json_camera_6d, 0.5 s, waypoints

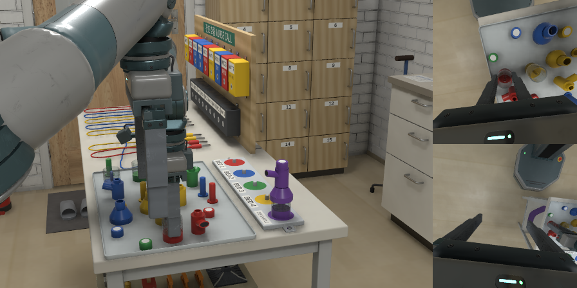R -88 59 749, 1 95 31, -23 -30 93, 128. L -90 165 1116, 2 95 31, -23 -30 93, 41. Base. Camera 540, -1 -95 -31
{"right": {"position": [-0.088, 0.059, 0.749], "rotation": [-0.974, 0.081, -0.211, -0.225, -0.302, 0.926], "gripper": 0.128}, "left": {"position": [-0.090, 0.165, 1.116], "rotation": [-0.973, 0.085, -0.213, -0.229, -0.297, 0.927], "gripper": 0.041}, "base": [0.000, 0.000, 0.000]}

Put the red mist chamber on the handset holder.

{"right": {"position": [-0.088, 0.059, 0.748], "rotation": [-0.974, 0.082, -0.211, -0.226, -0.300, 0.927], "gripper": 0.128}, "left": {"position": [-0.090, 0.146, 1.110], "rotation": [-0.974, 0.083, -0.212, -0.227, -0.300, 0.927], "gripper": 0.030}, "base": [0.000, 0.000, 0.000]}
